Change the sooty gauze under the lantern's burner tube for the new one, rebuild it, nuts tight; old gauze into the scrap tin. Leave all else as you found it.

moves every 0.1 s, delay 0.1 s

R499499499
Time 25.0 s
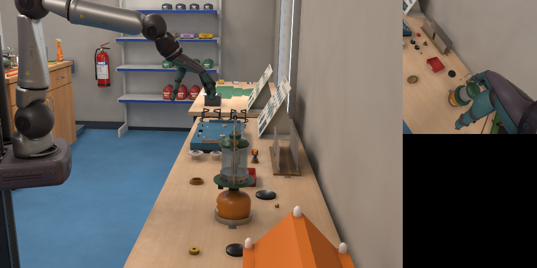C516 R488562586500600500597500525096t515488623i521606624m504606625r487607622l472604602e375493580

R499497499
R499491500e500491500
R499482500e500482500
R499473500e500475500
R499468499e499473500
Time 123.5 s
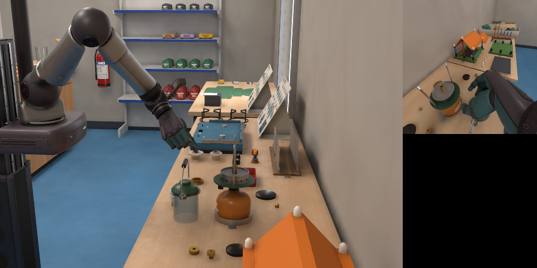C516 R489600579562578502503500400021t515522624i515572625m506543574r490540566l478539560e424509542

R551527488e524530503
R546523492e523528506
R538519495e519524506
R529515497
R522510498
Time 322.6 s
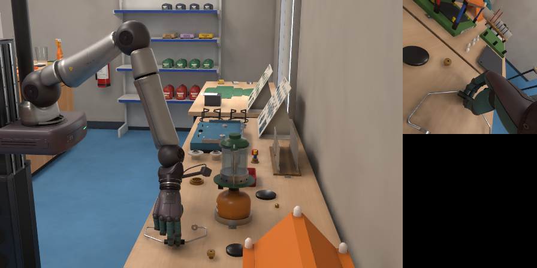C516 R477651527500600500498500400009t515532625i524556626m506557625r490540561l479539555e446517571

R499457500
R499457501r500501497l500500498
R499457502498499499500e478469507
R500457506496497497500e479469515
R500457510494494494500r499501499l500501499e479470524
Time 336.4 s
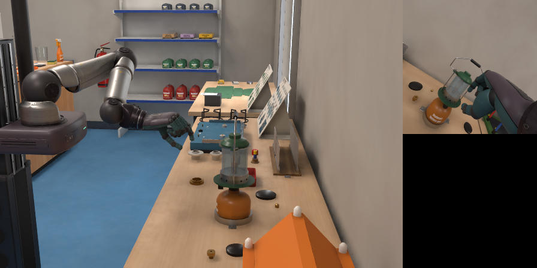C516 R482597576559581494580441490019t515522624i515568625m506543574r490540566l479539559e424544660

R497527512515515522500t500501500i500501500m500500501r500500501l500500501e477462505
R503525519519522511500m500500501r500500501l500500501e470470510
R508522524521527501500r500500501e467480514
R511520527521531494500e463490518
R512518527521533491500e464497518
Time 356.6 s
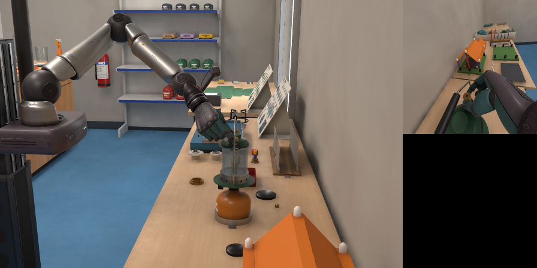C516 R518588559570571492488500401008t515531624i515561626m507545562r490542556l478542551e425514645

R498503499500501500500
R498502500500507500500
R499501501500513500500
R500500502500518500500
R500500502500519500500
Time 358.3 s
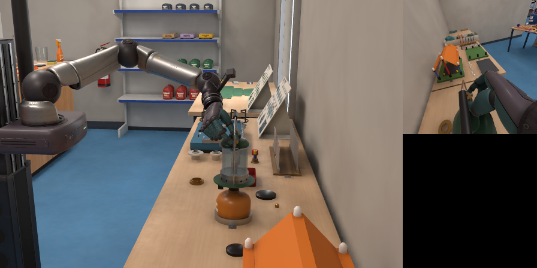C516 R518589559559571460444500417008t516531624i515562626m507545562r490542556l478542551e430536653

R499499499500500500500t500496500i500504500
Rt500490500i500511499m500500502r500499502l500499501
R497498499t500475499i500522499m500497504r500497503l501498505
R490496500t499473499i500518500m499498507r500499506l500499503
R483493501t498476498i500510500m499499507r500500504l501498503
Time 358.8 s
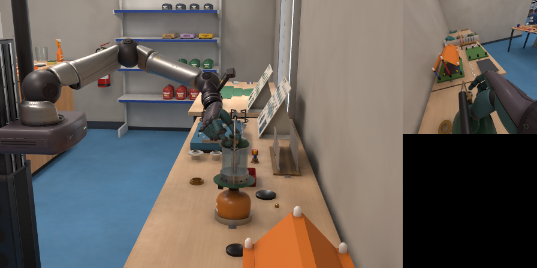C516 R517589559559571460444500417030t518517624i515580625m507543566r490540559l478540554e430536653

R472489504t496483498i500502500m500500506r500499503l501498503
R464486505499499500500m500501504r500500502
R462487503497493503500t492494499m500501503r500500502l500500502
R467490500494485506500t494502500r500500502l500500502
R476495497491477509500t499511502m500500501r500500502
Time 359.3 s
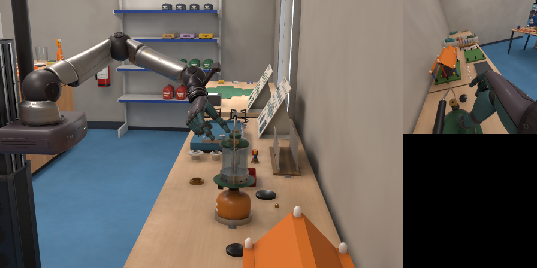C516 R505585561559571462448498415053t515496622i515585625m506544574r490540564l479539558e422530658

R483500496489471511500t501512502
R487502496488469512500r500501501l500501501
R489503496488467512500
R490503497488467512500
R490503496487467512500t500501500
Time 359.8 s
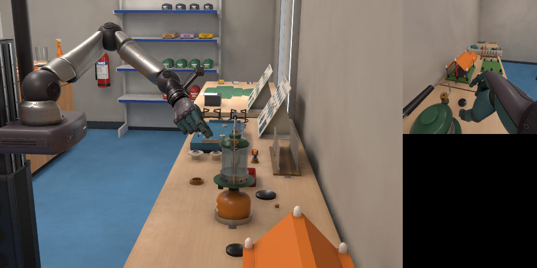C516 R499585560561576476490478403041t515508624i515585625m506544574r490540566l478539559e413522660

R490503496487467512500
R491503497487467512500
R491503497488467512500e509475474
R491503497488467512500e512477472
R490503497488467512500e514479470
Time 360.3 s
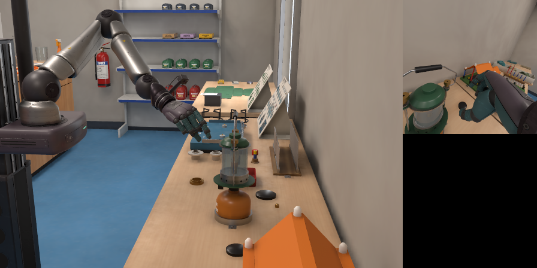C516 R495587559554584489541463417040t515509624i515585625m506544574r490540566l478539560e415510652

R491503497488466512500e516482469
R491503497488466513500e516485469
R491503497488467513500e516487469
R491502498488467512500e516489471
R492502498488468512500e516493473
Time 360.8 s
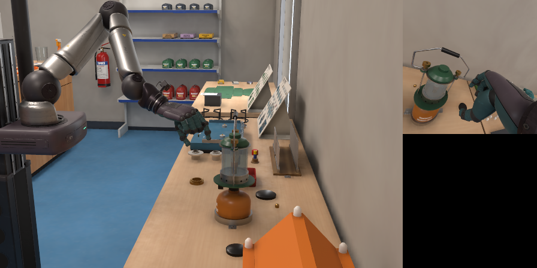C516 R491589559540592497581463455040t515509624i515585625m506544574r490540566l478539560e421503639

R493502498490473510500e513496478
R494502498493479508500e510498484
R495501498496487505500
hold
hold
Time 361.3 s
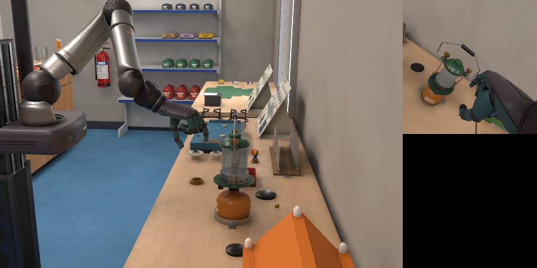C516 R489590559529596497595471489040t515509624i515585625m506544574r490540566l478539560e426501631

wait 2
Rt505502501i500503500m500500501
Rt530518499i501519497m499499515r500499505l500500501
Rt551542486i505539488m498529545r498509535l500500516
Rt547563468i508547477m498582543r494551553l493522540
Rt517570456i509536477m499600511r493595529l481565535
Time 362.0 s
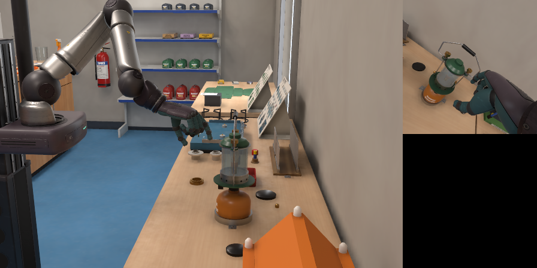C516 R489590559529596497595471490034t547527623i517606622m505546597r490539578l479538564e426501630

Rt487555463i507518485m500572484r494586498l482576510
Rt486528480i504507493r499547482l488556485
Rt493507496i502501499m500506495l497522486
Rt498496506i501493507m500475515r501493505l499505495
Rt492488514i502485513m501421512r503450517l503478513
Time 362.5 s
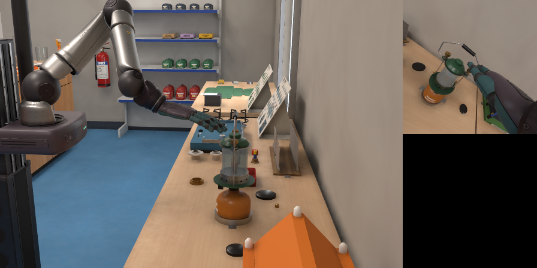C516 R489590559529596497595471490029t561601575i527642598m504647608r483638604l459619589e426501630

Rt482483516i502475518m501399472r506408492l512435510
Rt476483511i502480513m501428444r506416452l517422475
Rt481488508m500474452r502457440l513448453
Rt491497500i499492504l508485460
Rt497498500m500500493l503500487
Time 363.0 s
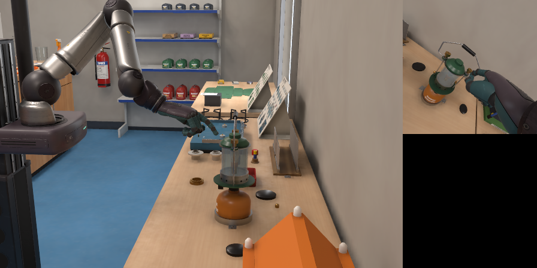C516 R489590559529596497595471490000t536580595i530615619m505539573r489537571l476537571e426501630

Rm500501495l501501495
R506500501t500498500m500501496r500500499l500500498
R516501505l500500498
R526502507t500499500
R530503509
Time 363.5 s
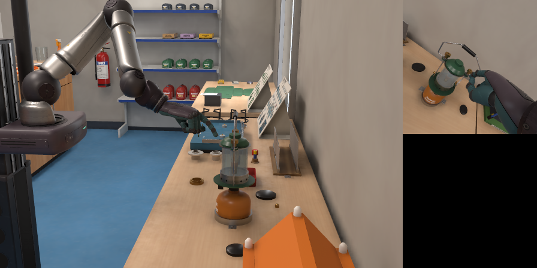C516 R491590559529596497595471490000t533578594i528610621m505540564r490538559l478537555e427502630

R531503507e509512504
R529504505
R525506498500500499500
R517509491
R510511486
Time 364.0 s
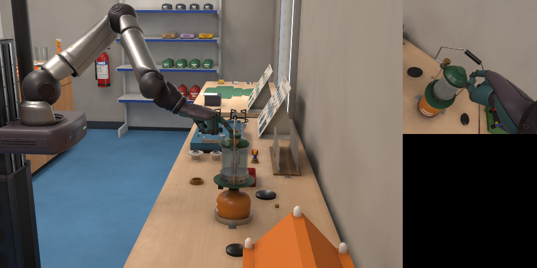C516 R504592562529596497595471490000t533578595i528610621m505540564r490538559l478537555e430506631

R505511485
R502508486
R500506487i498498501
R497504489i497496502
R493501492
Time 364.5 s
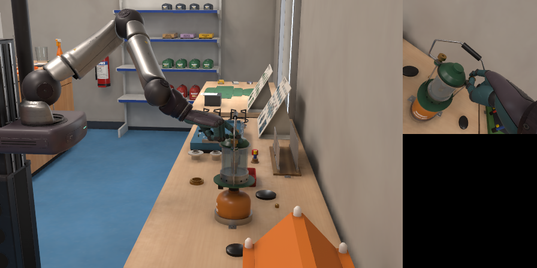C516 R507596557530595497595470490000t533578595i531614619m505540564r490538559l478537555e436510627

R489498495i497494503
R487496498i497493503e496497503
R486495500
R485495502i500490504
R486496504i501489504
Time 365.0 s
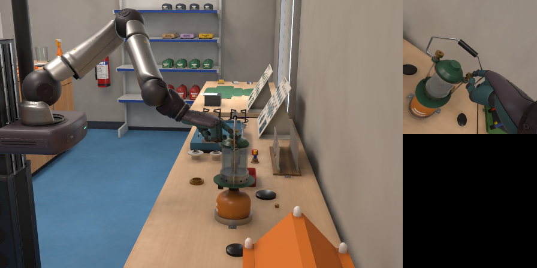C516 R505595555529596497595470489000t533578595i526616619m505540564r490538559l478537555e435509627

R488497507i503489504
R491499510i504491503
R496500514i506492502
R502501515
R508500511i504501500
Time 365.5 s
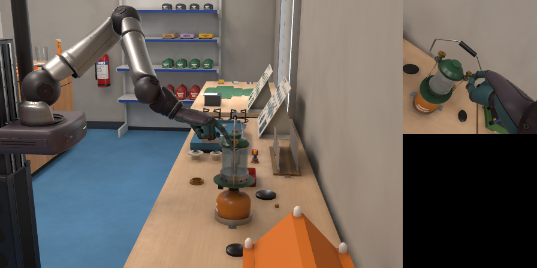C516 R500594557530595497595470488000t533578595i526604623m505540564r490538559l478537555e433507629

R511500503i500503499
R512501495i499504499e507507497
R511503490i499509497e511509495
R509506488e511510494
R507506488i498509497e510508494
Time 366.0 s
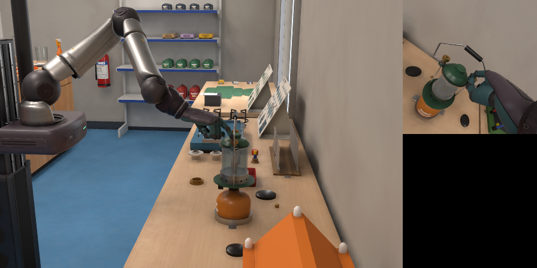C516 R505595560529596497595470491000t533578595i531603623m505540564r490538559l478537555e433509629

R504505488i497506498e508507494
R499502489i496502500
R495500491i495501500
R491498493i494499501
R488496496
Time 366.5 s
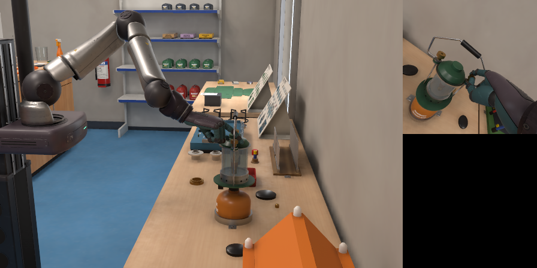C516 R507596556530595497595470491000t533578595i531617618m505540564r490538559l478537555e437511627

R487495498
R487494501i499493503
R487495502i499492504
R487496504i502490504
R488497507i504491504
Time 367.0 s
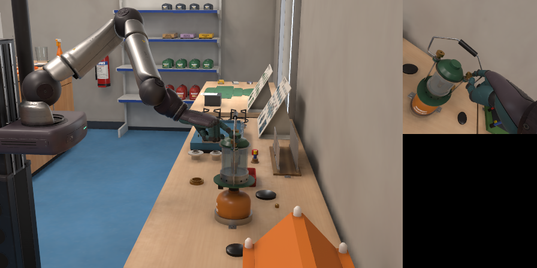C516 R503595555529596497595471489000t533578595i523618618m505540564r490538559l478537555e435509627

R492498511i505490504
R498499514i506490504
R505501515i508491503e497503509
R511502512e501506505
R515503503i508497501e507507499
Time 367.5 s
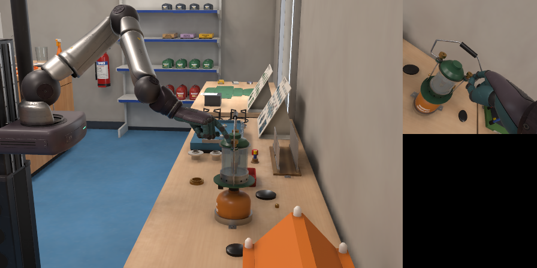C516 R500594558530595497595470488000t533578595i523603624m505540564r490538559l478537555e432507629

R513503494e509507494
R511505490i502504499e511508492
R508506490i501506498
R507508490i499509498
R506508490i498513497
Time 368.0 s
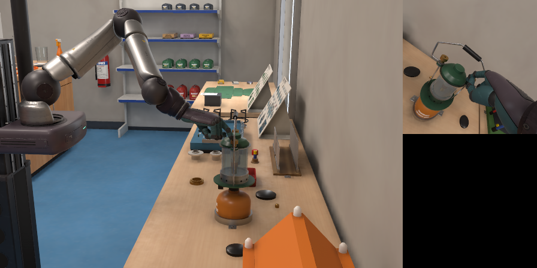C516 R505594559531595497595469491000t533578595i534595625m505540564r490538559l478537555e435510628

Ri497515496
Ri494515497
Ri493517496
Ri492521495
Ri491520495
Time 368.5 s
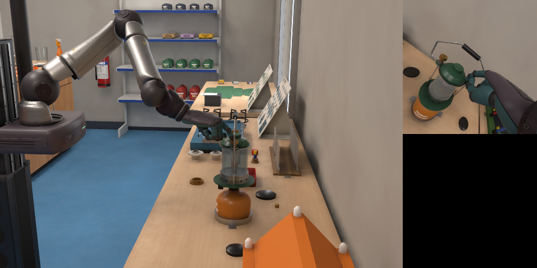C516 R506595558532595498594468493000t533578595i536595624m505540564r490538559l478537555e436511627

Ri490524493
R502503492i488515494
R496500494i490508495
R493498496i500495502
R490496497i504489505
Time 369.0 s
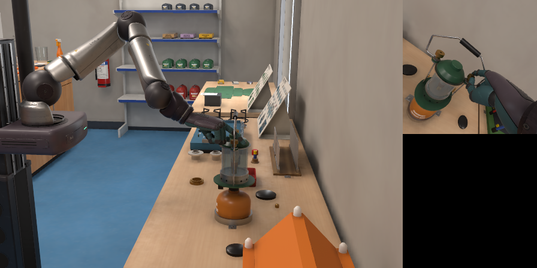C516 R508597555530595497595470490000t533578595i524622616m505540564r490538559l478537555e437511626

R489495499i505490505
R488494501i502495502
R488494502i502494502
R487495504i503494503
R488496506i503490504
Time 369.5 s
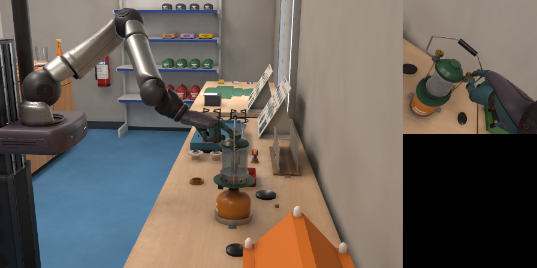C516 R504595555529596497595471489000t533578595i525617618m505540564r490538559l478537555e435509627

R490498510i504492503
R494499512i505491503e495500509
R500500515i506492503
R506501515i507494502
R512502510i508498501
